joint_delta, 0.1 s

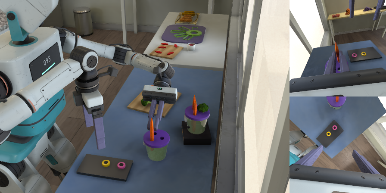R joints 107 48 -84 110 -74 104 -155, 407 -209 219, 1 -1 -100, 63 -78 1, 116. L joints 65 28 -63 74 120 -59 -64, 553 -35 142, 0 -91 -42, -100 0 0, 12. Torso joints 313. Base. Camera 779 -937 841, -23 82 -52, 97 25 -3

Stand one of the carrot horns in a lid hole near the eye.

L477493502486495504475496 B500500500
